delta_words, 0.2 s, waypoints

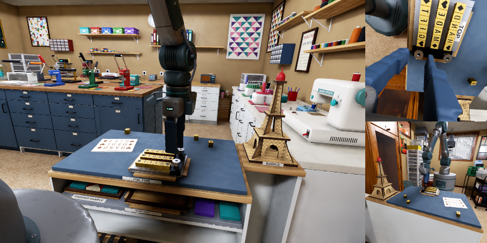R -9 231 514, 1 100 3, 29 -3 96, 36. Base. Camera 340, 1 30 96, 100 -3 0

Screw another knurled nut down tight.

R left 8 up 42 away 13 tipnear 1 ccw 4 B501501500
